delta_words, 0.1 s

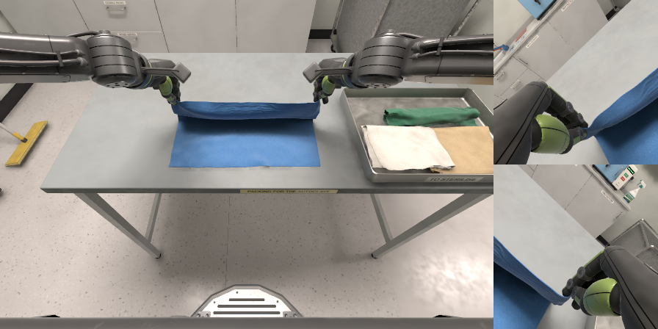R 182 389 472, 0 99 15, -13 -15 98, 0, tips 15 56 119, 24 47 125, 5 38 120, -10 43 56, -22 42 51. L -182 393 473, 0 99 14, -13 14 -98, 0, tips 17 -43 124, 22 -51 126, 6 -45 124, -10 -43 56, -22 -42 51. Base. Head 0 55. Camera 1329, 0 82 57, 100 0 0

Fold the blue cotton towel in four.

R right 1 down 13 near 21 tipaway 2 ccw 2t503513492i496489495m499496498r500500500l500500500 L left 1 down 13 near 21 tipaway 2 cw 2t502471486i497516493m497512492r500500499l501501500 B500500500
